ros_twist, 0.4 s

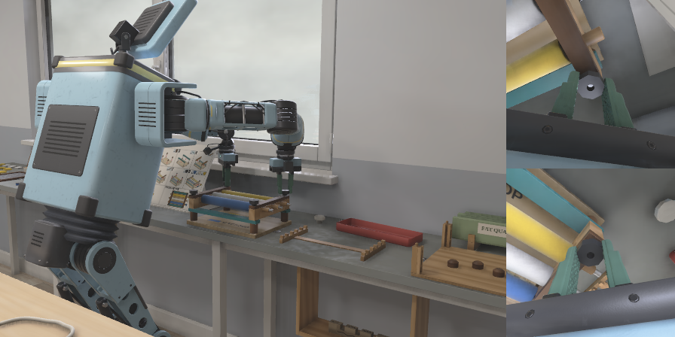R 582 -288 893, -1 -1 -100, 78 -63 0, 29. L 581 -8 892, 0 0 -100, 62 79 0, 29. Base. Camera -989 -1291 1274, 80 58 -16, 59 -81 1

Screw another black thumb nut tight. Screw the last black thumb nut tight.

right_twist: {linear: {x: 0.000, y: 0.000, z: 0.000}, angular: {x: 0.00, y: 0.00, z: -0.01}}
right_gripper: {position: 0.044}
left_twist: {linear: {x: 0.002, y: -0.002, z: 0.000}, angular: {x: 0.01, y: 0.02, z: -0.01}}
left_gripper: {position: 0.044}
cmd_vel: {linear: {x: 0.000, y: 0.000}, angular: {z: 0.000}}
